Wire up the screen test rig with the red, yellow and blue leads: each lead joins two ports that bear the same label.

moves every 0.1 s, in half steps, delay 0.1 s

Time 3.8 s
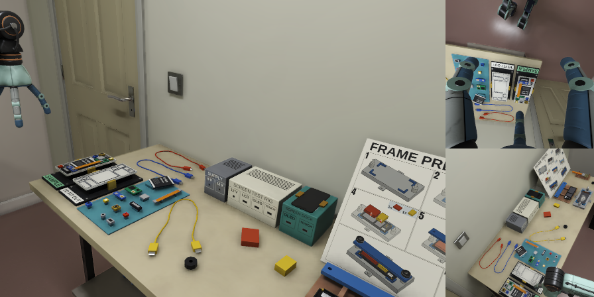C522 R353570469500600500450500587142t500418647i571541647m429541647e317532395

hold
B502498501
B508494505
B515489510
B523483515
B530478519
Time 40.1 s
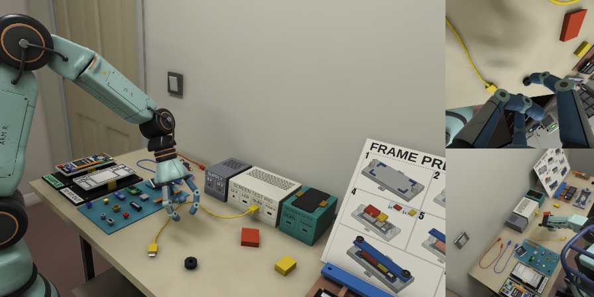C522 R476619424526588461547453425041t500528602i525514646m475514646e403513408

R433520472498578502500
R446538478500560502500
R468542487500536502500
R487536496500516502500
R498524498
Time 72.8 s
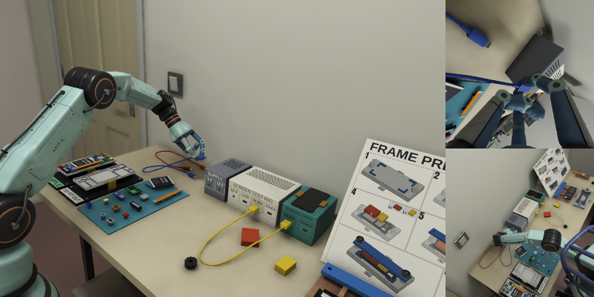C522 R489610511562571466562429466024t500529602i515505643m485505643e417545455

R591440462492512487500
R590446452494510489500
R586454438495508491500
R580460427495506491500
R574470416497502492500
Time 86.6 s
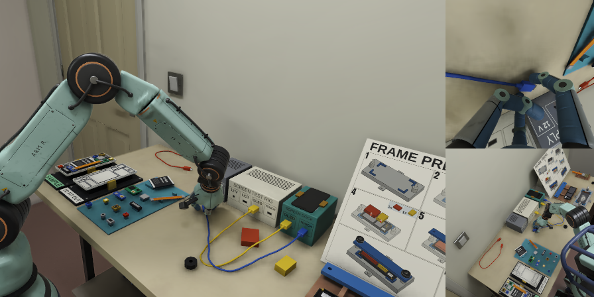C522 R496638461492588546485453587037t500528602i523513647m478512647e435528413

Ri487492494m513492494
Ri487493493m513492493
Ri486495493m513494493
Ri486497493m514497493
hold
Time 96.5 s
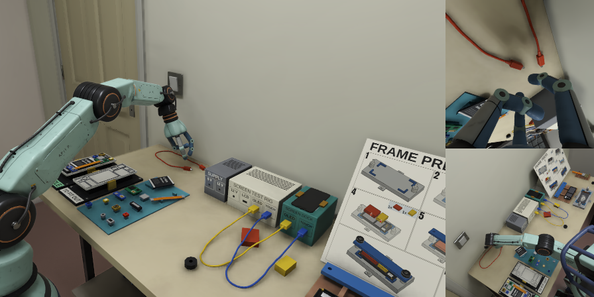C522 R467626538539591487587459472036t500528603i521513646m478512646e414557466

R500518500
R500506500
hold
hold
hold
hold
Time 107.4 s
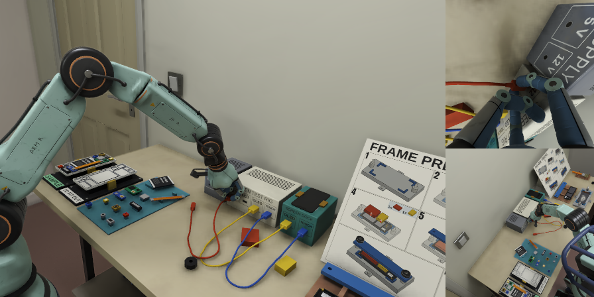C522 R515628469530589534559455567020t500528599i512495638m487496639e430526418

R503502504
R498502498
R495502495
R493502493
R495502495
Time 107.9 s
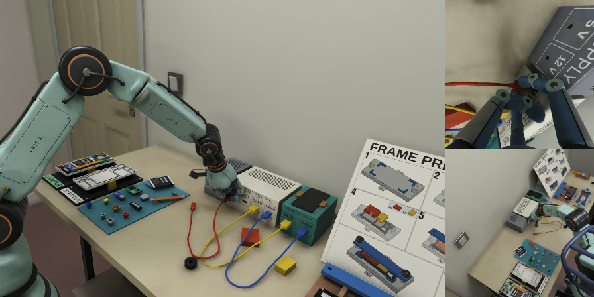C522 R514628467530589534559454567019t500528600i512501641m487501641e429525417

hold
hold
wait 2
Ri506504499m494504499
Rt500500501
Ri506504499m494504499
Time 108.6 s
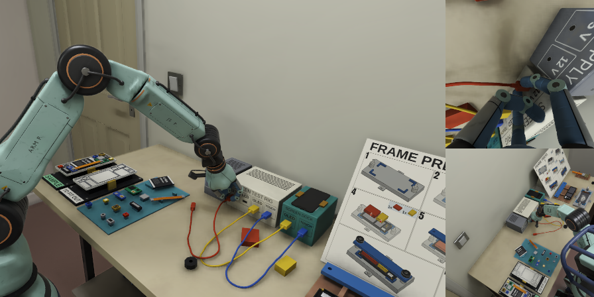C522 R514629467530589534559455567024t500528600i515504640m484505641e429525416

Rt500500502i506505499m493505500
Rt500500502i507507503m494506503
Rt500500501i503505504m498504504
Rt500500498i499502503m502502503
Rt500499497i498500502m502501502
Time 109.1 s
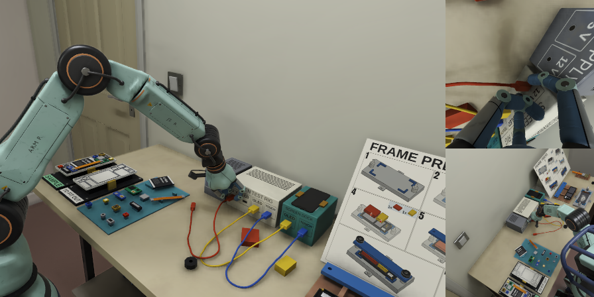C522 R514629467530589534559455567036t500528601i522511643m478511644e429525416

Ri499501503m501501503
Rm500501502
Ri501501502
Rt500501501
R498498500
R495486495t500501502
R486472488500498500500t500500502
R463460483498482500500t500500502
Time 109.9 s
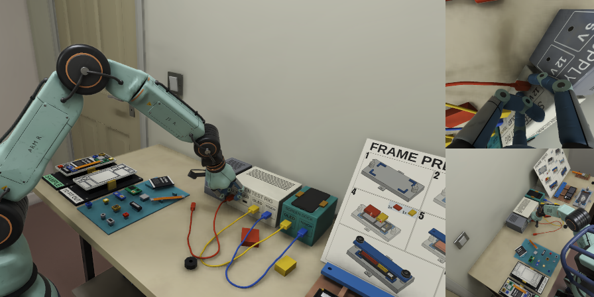C522 R513627466530589534559454567036t500528601i522512646m479513646e426523415

R440458481498462502500
R415472485496440503500
R399494491496424503500
R411518498496428503500
R431536500496442503500
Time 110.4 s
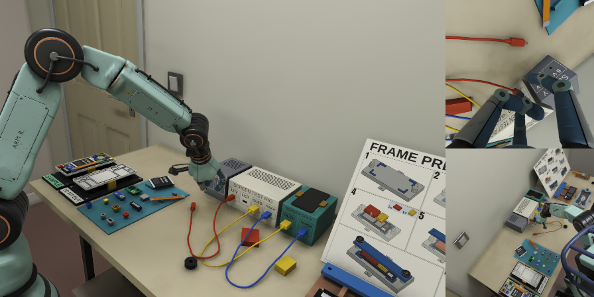C522 R492620463511590542521457588036t500528602i522512647m479513646e417517410

R462540500498468502500
R488534500500488502500
R498520498
R500508500
hold
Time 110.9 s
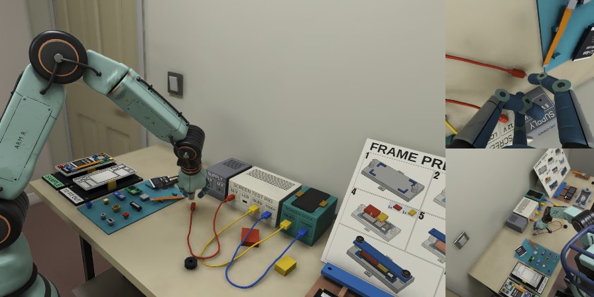C522 R485628463501591542502458590036t500528602i522512647m479513646e420519411

R500500500
hold
hold
R500510500
R498522500500498500500
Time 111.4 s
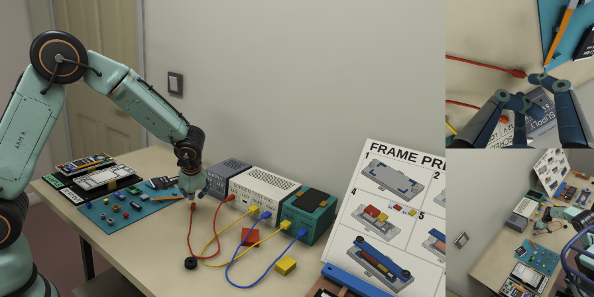C522 R484629463501591542503458591036t500528602i522512647m479513646e420519411

R498532500
R498536500500498500500
R498532500
R500524500500498500500
hold
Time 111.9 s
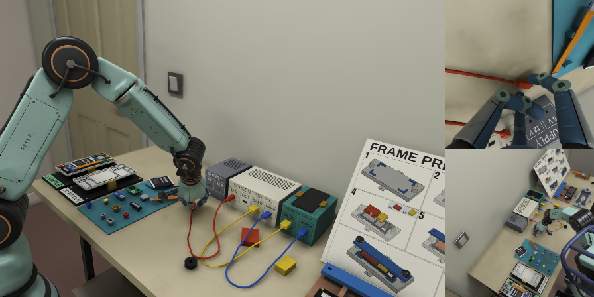C522 R484637463500591542501458591036t500528602i522512647m479513646e425522413

R500502500
hold
R500500500
hold
hold
Ri493496500m506496501
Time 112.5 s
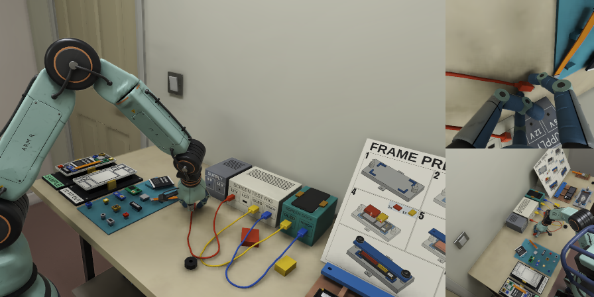C522 R484638463500591542501458591036t500528602i522512647m479513646e425522414

Ri488493495m513492494
Ri487492494m513492494
Ri487493493m513492493
Ri487494492m513494492
Ri486496492m514496492
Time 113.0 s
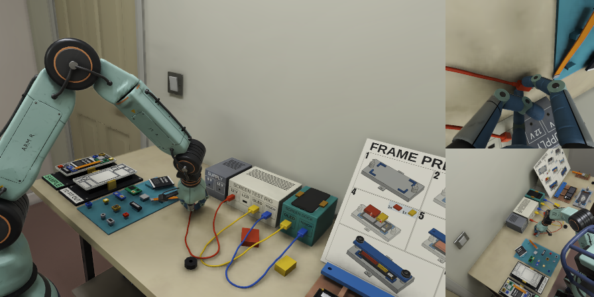C522 R484638463500591542501458591020t500528602i513504643m487503643e425522414

Ri487498493m513498493
Rt500500498m513500494
Rt500500497
hold
hold
hold
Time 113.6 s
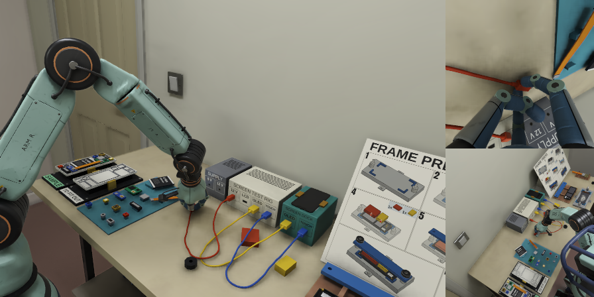C522 R484638463500591542501458591020t500528599i513503642m488503642e425522414

R502484502500502500500
R507468507500506500500
R517462518502520500500
R527464528502536500500
R529470530502546500500
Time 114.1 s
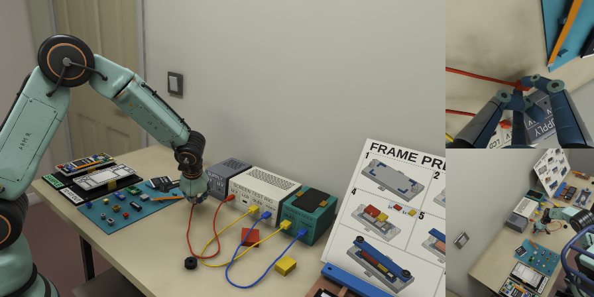C522 R488630466507590542514457589020t500528600i513503642m488503642e421520413

R522482527504552499500
R520488523504554497500
R519488521502552498500
R517490518502542500500
R510494515502530500500
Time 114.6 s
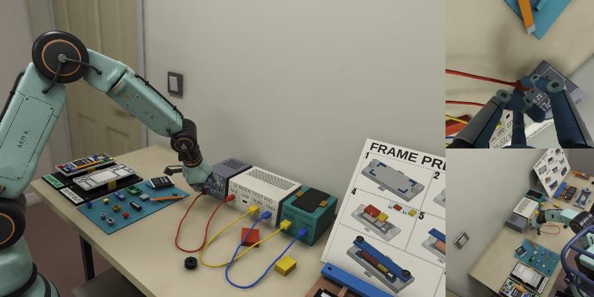C522 R494626472526589536552455572020t500528599i513503642m488503642e417519415

R505496507502516498500
R502498502
hold
hold
hold
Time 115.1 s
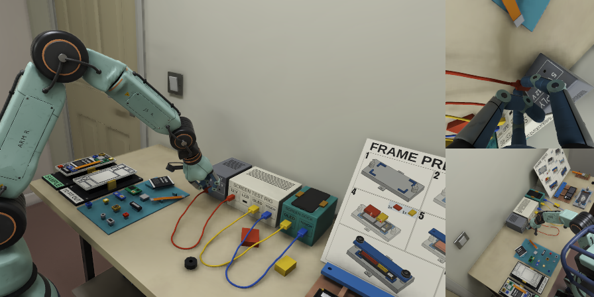C522 R495626473530589535557454568020t500528600i513503642m488503642e417519415

R502502500498500502500
R506504501
R510506502498500502500
R510506502496500503500
R510506502
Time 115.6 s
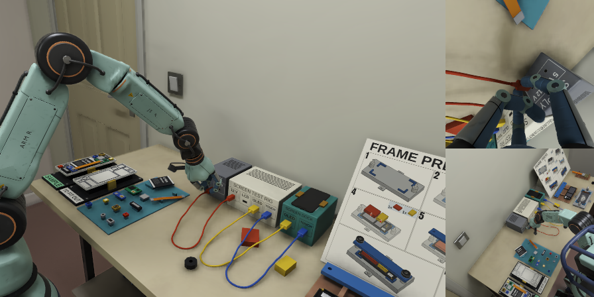C522 R497627474528590533558457569020t500528599i513503642m488503642e419520416

R511506504
R510506502
R510506502
R509504503
R509504505
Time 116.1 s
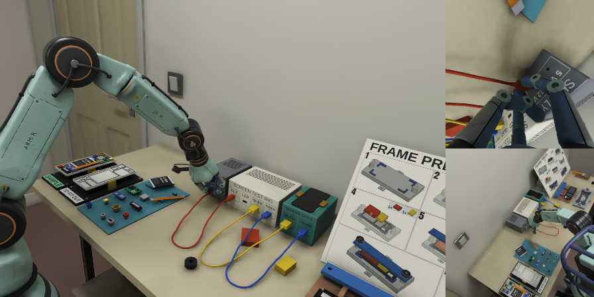C522 R500629474528590533558457569020t500528600i513503642m488503642e422522418

R509502505
R507502507
R507500509
R508500513
R510502515500500500500
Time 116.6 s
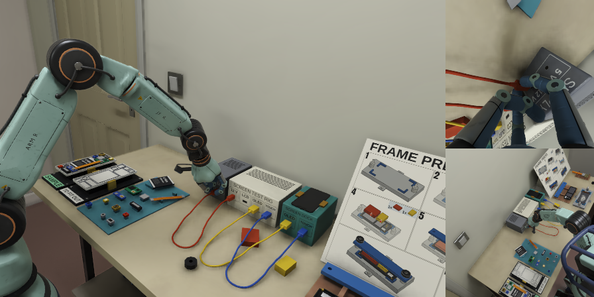C522 R501629476528590533558457569019t500528599i513500641m488500641e423523419

R510504515
R513504516
R515504518
R515504518
R510504515
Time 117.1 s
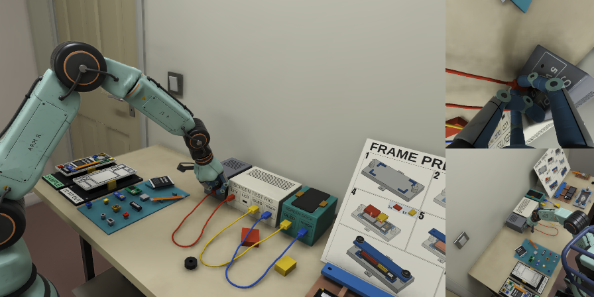C522 R503629478527590533558457570020t500528600i512497639m488497640e425524420

R508502513
hold
R503502506
R498502498
R493502495
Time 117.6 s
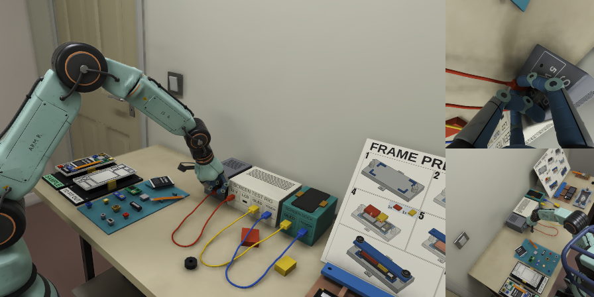C522 R503629478528590533558457569020t500528599i512498640m487498640e424524420

R491502491
hold
hold
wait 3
Rt500499499i506504499m494504499
Rt500499500
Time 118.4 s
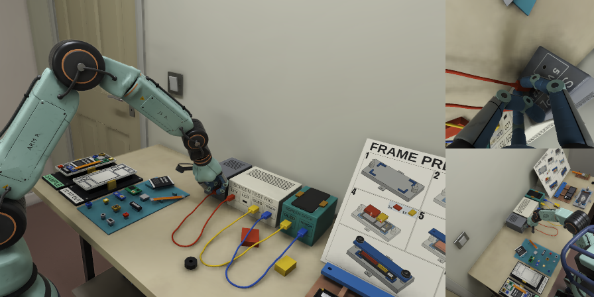C522 R502629477528590533558457569020t500528599i512503642m487503642e423523419

Ri506504499m494504499
Rt500500501i506504498m494504498
Rt500501501i509507503m492507503
Rt500501502i505505504m496505504
Rt500501502i500502503m500502503
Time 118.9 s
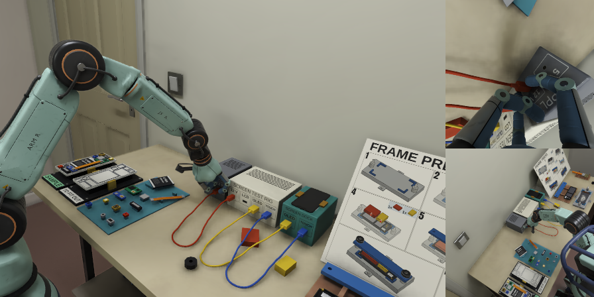C522 R502629477528590533558457569036t500528600i522510641m477511642e423523419

Rt500500502i498501503m501501503
Rt500500501i499501503
Ri501501503m500501502
hold
hold
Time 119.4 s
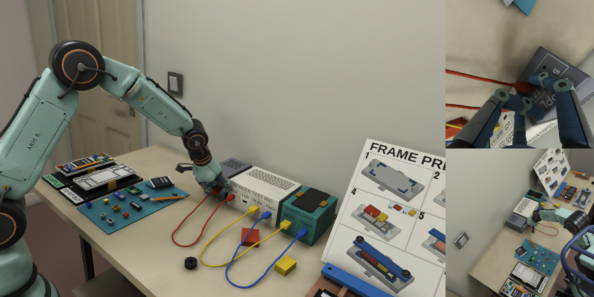C522 R502629477528590533558457569038t500528602i523513647m477513646e423523419

R497484496
R493466495
R485446492
R472430492
R450426493
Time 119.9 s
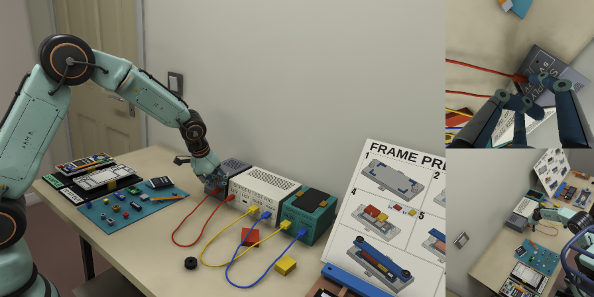C522 R498618475528590533558457569038t500528602i523513647m477513647e417519415

R437432496
R455458497
hold
hold
hold
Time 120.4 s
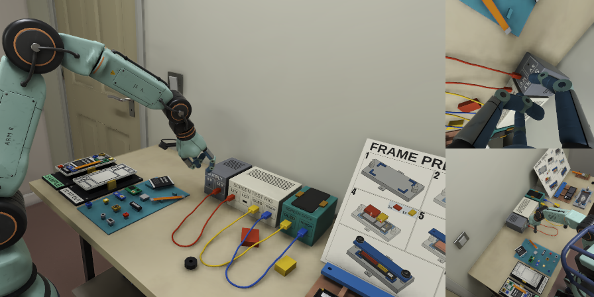C522 R489608474528590533558457569038t500528602i523513647m477513647e407514410

R464472500t500488519i497499500m503499500
R427446499t500455540i507505500m493504500
R420440496t500434539i518511500m482511500
R435450498t500431523i528516500m472516500
R454464501t500444508i532518500m468519500
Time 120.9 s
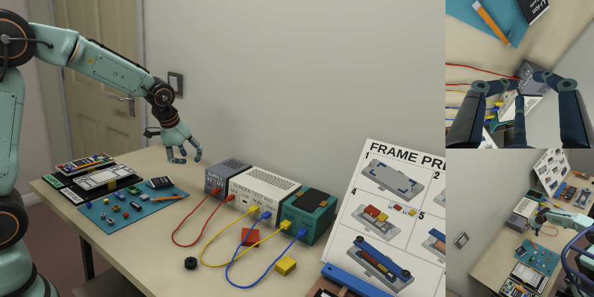C522 R474597474528590533558457569065t500465646i538522647m462522647e394510401

R470478501t500453501i529517500m471517500
R486490500t500471499i520512499m480511500
R496496501i513507499m487507499
Rt500495499
R500500500
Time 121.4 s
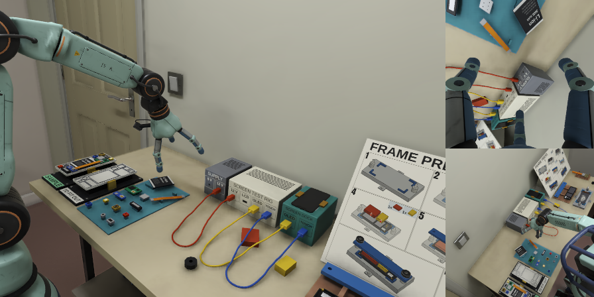C522 R470594474528590533558457569142t500419647i571541647m430541647e391509399

hold
Rt500501500
Rt500501500
hold
hold
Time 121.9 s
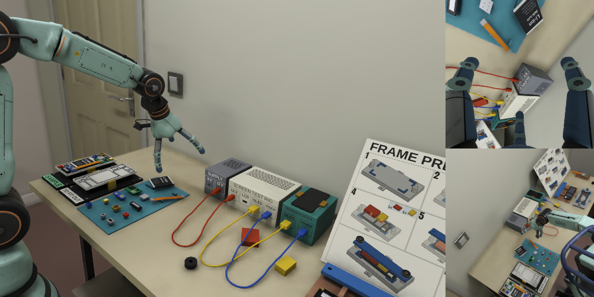C522 R470594474528590533558457569142t500418647i571541647m429541647e391509399

hold
hold
hold
hold
hold
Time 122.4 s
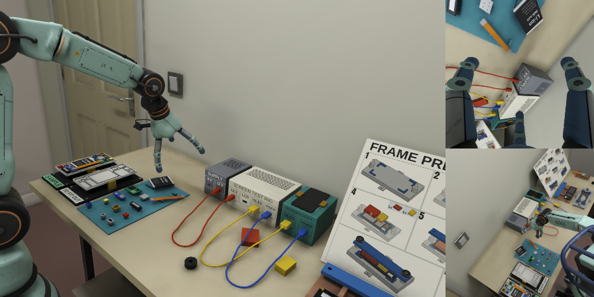C522 R470594474528590533558457569142t500418647i571541647m429541647e391509399

done
